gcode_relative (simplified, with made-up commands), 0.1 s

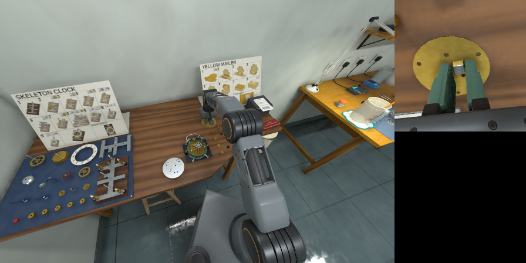R 579 294 20, 0 1 -100, -56 83 1, 16. Base. Head 17 52. Camera 12 189 643, 59 18 -79, 29 -96 0

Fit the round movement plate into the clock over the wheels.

G91 G1 X0.6 Y0.3 Z-0.5
